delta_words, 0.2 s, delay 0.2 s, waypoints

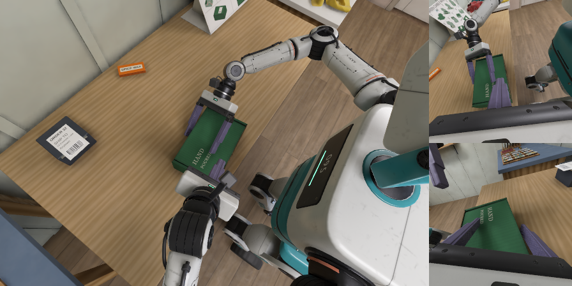R 8 669 289, -39 55 -74, -70 34 63, 117. L 63 547 167, 27 70 66, 88 10 -47, 0. Base. Camera 743, 8 92 39, 100 -9 0

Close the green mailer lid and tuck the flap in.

R left 5 up 35 away 4 tipaway 1 close 1 L right 0 tipaway 0 open 1 B500500500
